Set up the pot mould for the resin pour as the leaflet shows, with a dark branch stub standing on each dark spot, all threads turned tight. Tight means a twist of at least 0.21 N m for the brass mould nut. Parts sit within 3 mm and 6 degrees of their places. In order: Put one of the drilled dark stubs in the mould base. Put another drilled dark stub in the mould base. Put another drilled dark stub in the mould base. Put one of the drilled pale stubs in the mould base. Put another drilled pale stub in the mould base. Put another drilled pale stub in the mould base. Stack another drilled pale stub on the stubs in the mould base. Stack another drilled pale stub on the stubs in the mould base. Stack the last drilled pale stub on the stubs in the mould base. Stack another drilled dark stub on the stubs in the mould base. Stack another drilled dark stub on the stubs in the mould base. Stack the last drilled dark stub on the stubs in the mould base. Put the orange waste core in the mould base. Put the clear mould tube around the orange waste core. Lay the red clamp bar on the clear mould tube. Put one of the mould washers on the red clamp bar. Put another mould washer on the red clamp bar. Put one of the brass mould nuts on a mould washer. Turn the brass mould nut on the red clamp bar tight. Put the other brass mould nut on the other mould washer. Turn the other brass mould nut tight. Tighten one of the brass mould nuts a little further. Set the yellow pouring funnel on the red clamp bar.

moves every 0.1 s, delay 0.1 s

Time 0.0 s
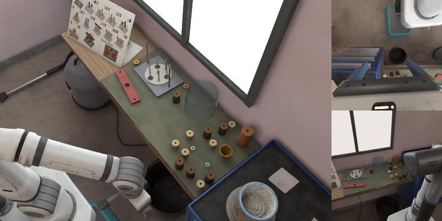C557 R478741317499600499434500575110e392652327

hold
B501500504
B503500514
B506500530
B509500549
R500500501 B512501568
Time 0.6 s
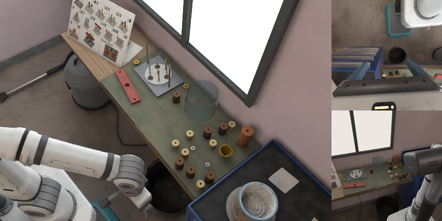C557 R479741320499600500433500574110e392652328

B515501583
R500500502 B517501596
B518501605
B518501612
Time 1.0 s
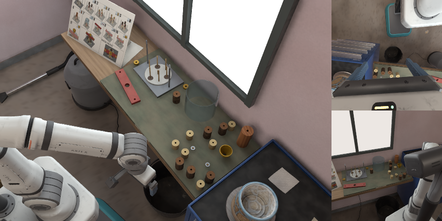C557 R481741337499600499423500564110e394652333

R500500500500499500500 B518502614
B516501611
R500500500 B513500603
B512502591
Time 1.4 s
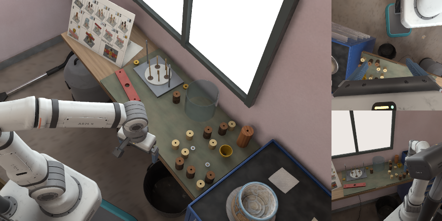C557 R480741361499600499411500545110e396652338

B511503573
R499500502 B505500551
hold
R500500498500501500500 B502503510
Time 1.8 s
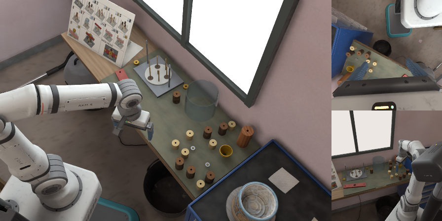C557 R475741378500600499405500530110e396652342

R499500500 B505503491
B509502471
B513502448
R500500500 B517501426
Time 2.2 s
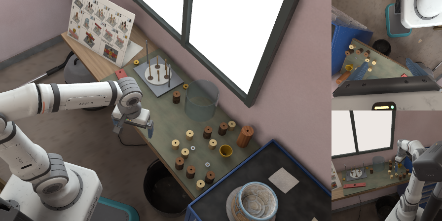C557 R476741379500600499405500531110e396652344

R501500499 B520501408
B521501395
B522500386
R500500499500501500500 B523499378
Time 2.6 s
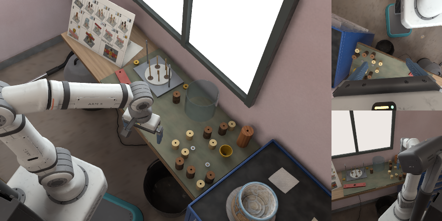C557 R485741375499600499410500544110e401652350

B523498377
B520500382
B518499389
R499499500 B518496406
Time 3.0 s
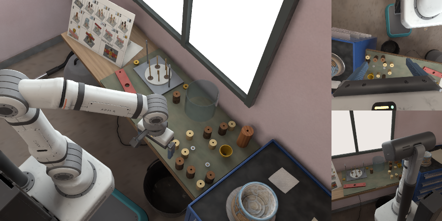C557 R494741363499600499422500563110e407652358

B513498424
B508499442
R497499501500499499500 B504497464
R503501500
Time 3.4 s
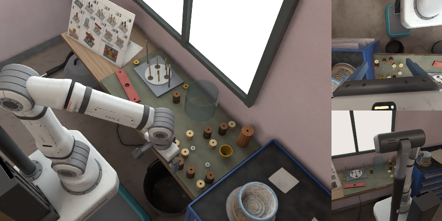C557 R499740352499600499434500575110e413652361

hold
R498499501
R501501501
hold
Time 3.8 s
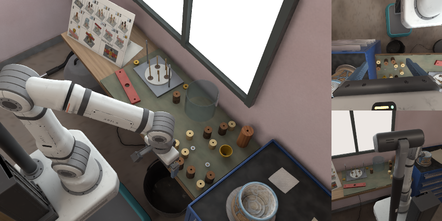C557 R499740350500600499435500576110e413652362

hold
hold
hold
hold
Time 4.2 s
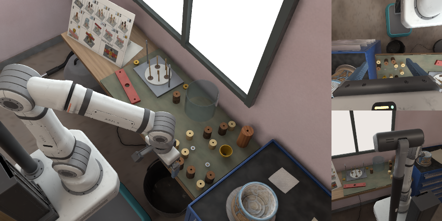C557 R500741350499600499435500576110e413652362

hold
R505507501500500500460 B500500500
R512516504500500500460
R522529508499498501460
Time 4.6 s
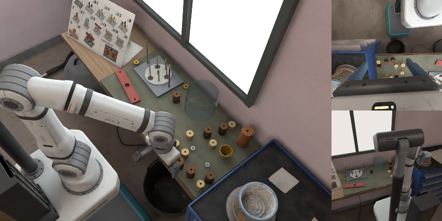C557 R500742350500600499435500576109e414652361

R530538512499496502460
R535544514497491503464
R538546515495487505500
R539547516493483506500
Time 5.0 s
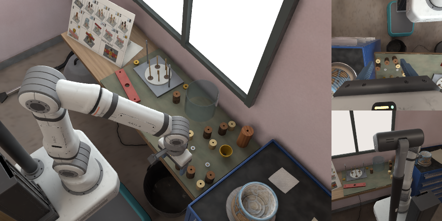C557 R511755354497600497431500572073e431652360

R540547517492482506500
R540545517491480505500
R541544517490479505500
R542543516490479505500
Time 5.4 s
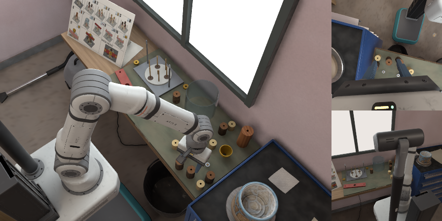C557 R525772360490599487417499556055e459660364

R542542514490480504500
R537536511491482503500
R531530508492485502500
R522521504494490500500
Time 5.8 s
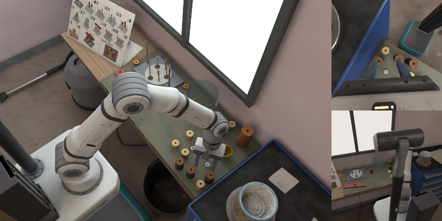C557 R543791366490594469404499528055e481673372

R515514501497494500500
R507506500499497499500
hold
hold
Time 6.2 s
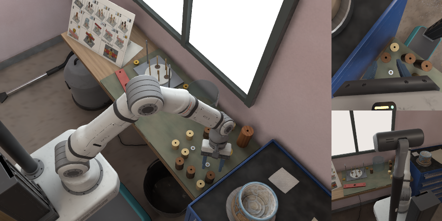C557 R550797367492592463402499518055e488679375

R499499499500500500500
hold
hold
hold
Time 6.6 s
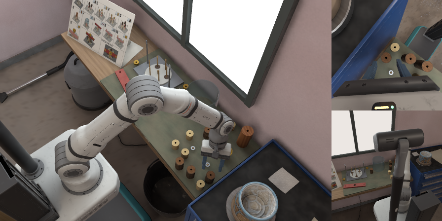C557 R550797367493592463402499518055e488679375

R500511495
R500522490
R499528488
R499523490
R499515494
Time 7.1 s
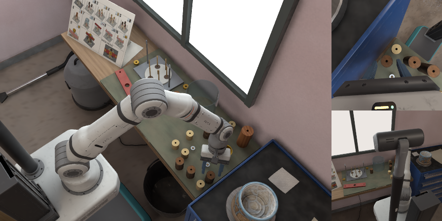C557 R550803364492592463402499518055e491682374

R499508496
hold
hold
R500500500
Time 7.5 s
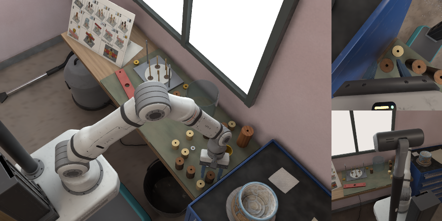C557 R549808362493592463402499518055e493684374

hold
hold
R500500500500500500494
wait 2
R500500500500500500494
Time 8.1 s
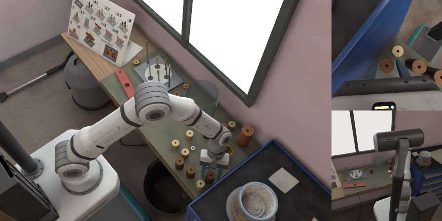C557 R549808362493592463402499518049e493684374

hold
R500499500500500500494
hold
R500500500500500500494
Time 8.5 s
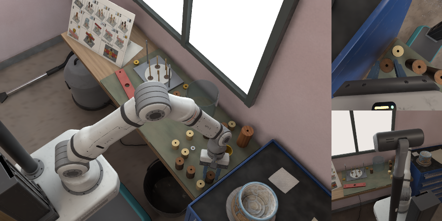C557 R549808362493592463402499518038e494684374

R500500500
R500500500500500500494
R499494501
R498484503
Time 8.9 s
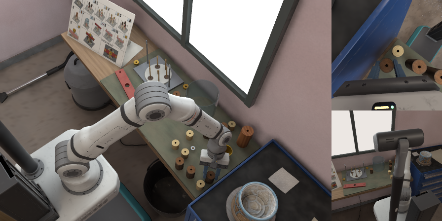C557 R549808362493592463402499518037e494684374

R493474514
R485470530
R477473547
R472477557
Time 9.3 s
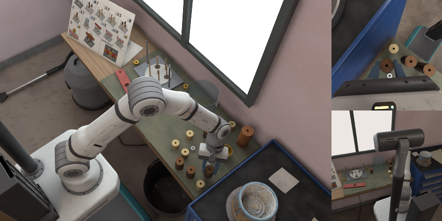C557 R548802365493593463402500518037e488679376

R469481560
R468484562
R468486563
R469487563
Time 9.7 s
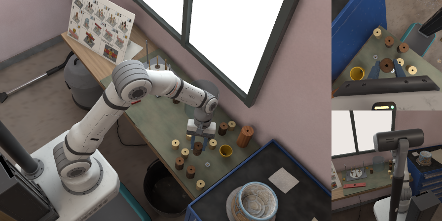C557 R535792391493592462402500518037e478674386

R469488563
R469489563
R468490564
R469490564
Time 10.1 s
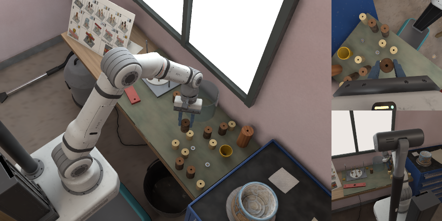C557 R523787416493592462402500518037e470673397

R469490564
R469490563
R469491563
R469491564
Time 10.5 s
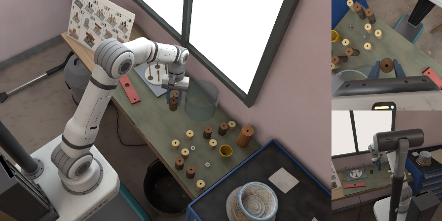C557 R511783441493592462402500518037e464675408

R470492564
R470492564
R470493564
R470493564
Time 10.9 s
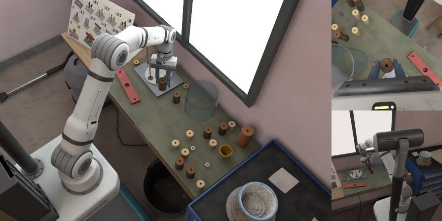C557 R499779467493592462402500518037e459681421

R472495560
R476496553
R483500540
R490504525
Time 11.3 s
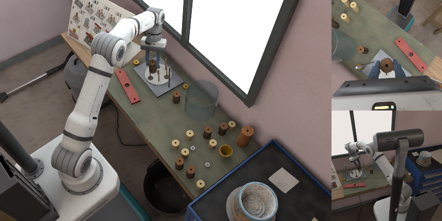C557 R488777491493592462402500518036e455693434

R495505512
hold
R500500501
hold
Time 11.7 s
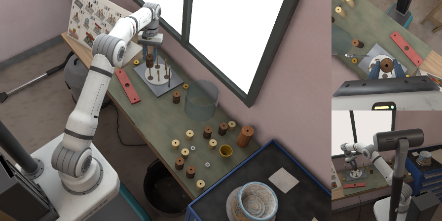C557 R486779498493592462402500518036e454698439

hold
hold
hold
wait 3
R499505499
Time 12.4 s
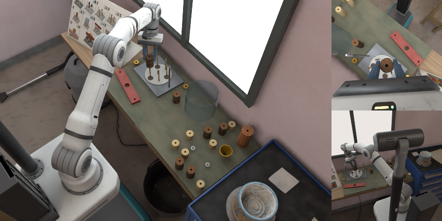C557 R486779498493592462402500518036e454699439

R499510499
R499512499500499500500
R500512500
R500518500
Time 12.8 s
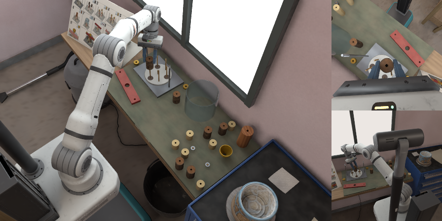C557 R485782498494592462402500517036e454699439

R500527500
R500535500
R499537500
R499532499
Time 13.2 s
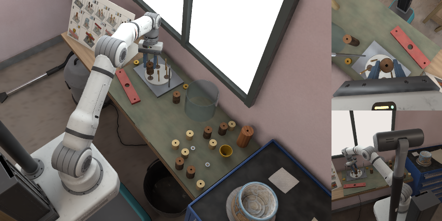C557 R485794498493592462402500517036e455703441

R500524500
R500515500
R500508500
hold
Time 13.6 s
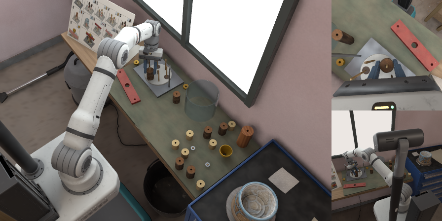C557 R485803498494592462402500517036e456708443

hold
hold
R500500500500500500519
hold
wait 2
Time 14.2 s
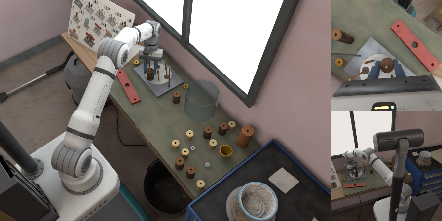C557 R485803498494592462402500517037e456708444

hold
hold
R500494500
R500483499
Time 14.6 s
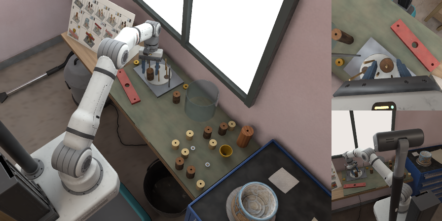C557 R485803498494592462402500517055e456708444

R500468500
R500455499
R502452494
R506458484
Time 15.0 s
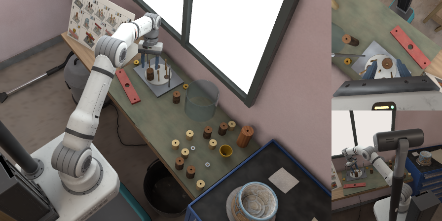C557 R485792498494592462402500517055e455703441

R512469468
R516479452
R520487441501501500500
R523494436502503499500
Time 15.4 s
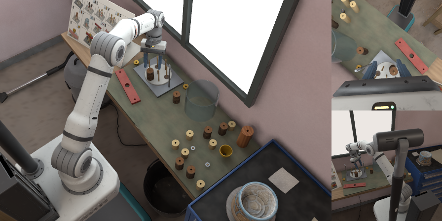C557 R490778484494593463402500517055e455690431

R527500438504505499500
R530505440505506499500
R534508443506507499500
R538510445506507498500
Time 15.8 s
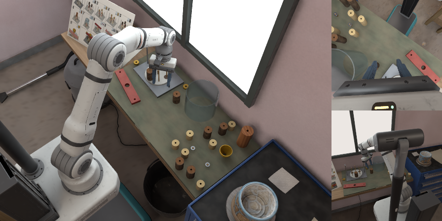C557 R501779459492595469403500524055e458676415

R542511449506507498500
R545513452507508497500
R549515456508509497500
R552516459508509496500
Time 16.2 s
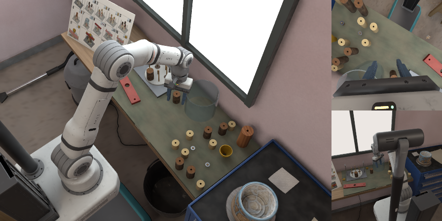C557 R517784439492598479406500534055e465672402

R554517463507509496500
R556518467508509496500
R553518472508509496500
R546517477507508495500
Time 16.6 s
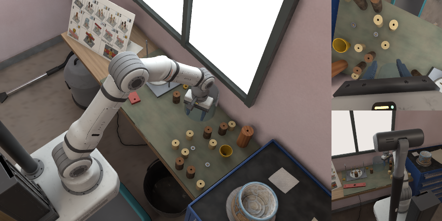C557 R539791424495599491411499546055e476675394

R534514482505506496500
R521510487504505497500
R511506492502503498500
R504502497
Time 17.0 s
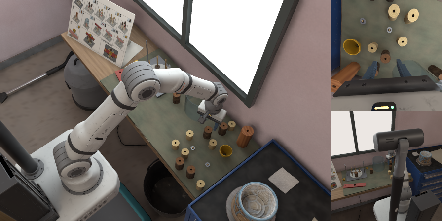C557 R551796417499600499415499553055e485680389

hold
hold
hold
hold
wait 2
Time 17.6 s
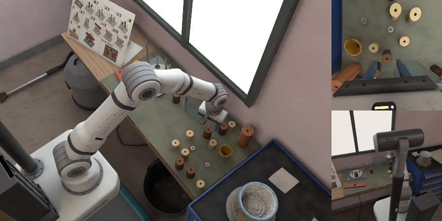C557 R552796417499600499416500554055e485681389

R499513500
R499525501501500500500
R500531501
R500527500
R499518499
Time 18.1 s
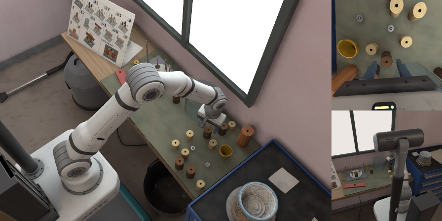C557 R552803417499600499416500554055e488684390

R499511499
hold
R500501500
hold
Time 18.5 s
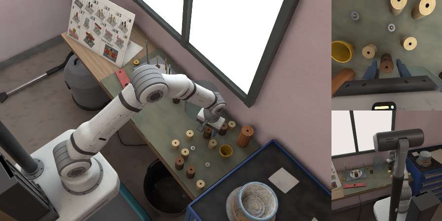C557 R551810417499600500416500554055e490687391

hold
hold
R500500500500500500494
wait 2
R500500500500500500494
R500500500500500500494
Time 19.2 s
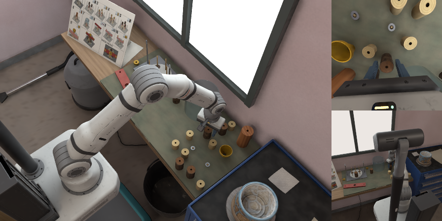C557 R552810417499600500416500554049e490687391

R500500500500500500494
R500499500500500500494
R500499499500500500494
R500499500500500500494
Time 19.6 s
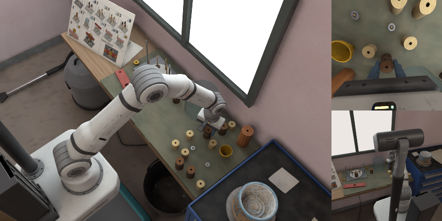C557 R552810417499600500416500554038e491687391

hold
R499500500500500500494
hold
R499493499
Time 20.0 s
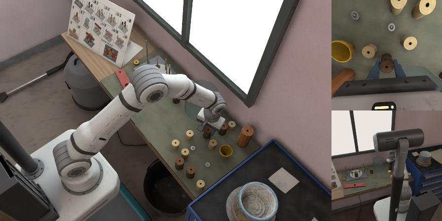C557 R551810417499600500416500554037e490687391

R499482499
R495466500
R489450502
R483439509
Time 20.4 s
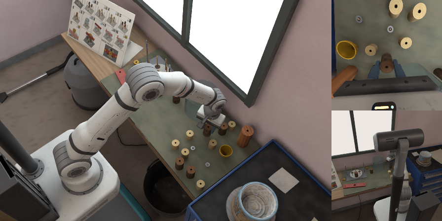C557 R551803417499600500416500554037e487683390

R478436517
R474441527
R472447536
R470454544
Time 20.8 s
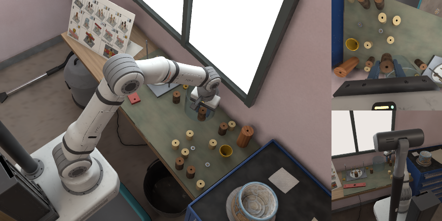C557 R541777425500600499416500554037e473671388

R469461550
R468469555
R468474559
R468480561
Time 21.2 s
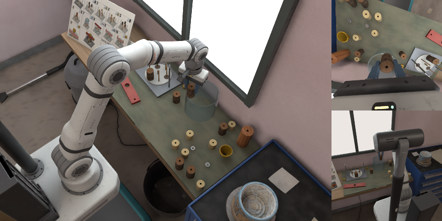C557 R529762445500600499416500554037e463667392

R469484562
R470489563
R470493564
R470500564
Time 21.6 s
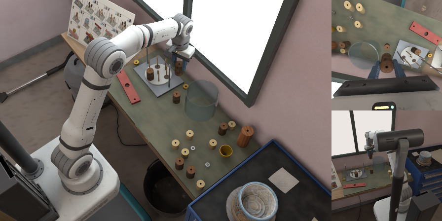C557 R517756470500600499416501554037e459669402

R472507564
R478518559
R485530549
R493540533
